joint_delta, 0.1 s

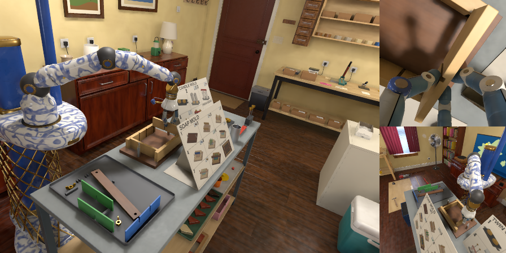R joints -38 58 20 56 -20 71 -36, 482 431 952, 0 -6 -100, -2 100 -6, 14, tips 0 -12 148, 14 10 146, -12 11 146. Torso joints 583. Base. Camera 1097 -512 1549, -40 79 -47, 85 51 13

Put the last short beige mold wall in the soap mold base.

R500505499501499495501486t500522487i495485494m505485494 B500500500
